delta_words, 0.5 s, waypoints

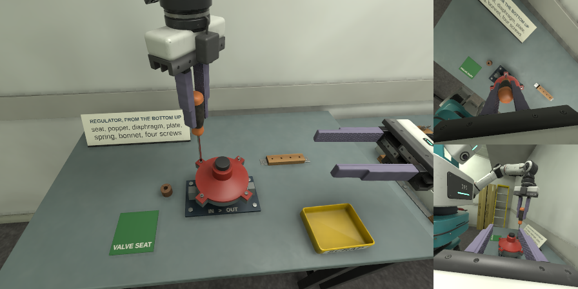R 201 249 224, -100 0 0, 0 0 100, 71. L -42 242 317, 0 100 0, 57 0 82, 29. Base. Head 0 46. Camera 489, 0 72 70, 100 0 0

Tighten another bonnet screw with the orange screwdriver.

R right 0 tipaway 0 L left 2 down 3 away 2 cw 67 close 29 B500500500 E499500
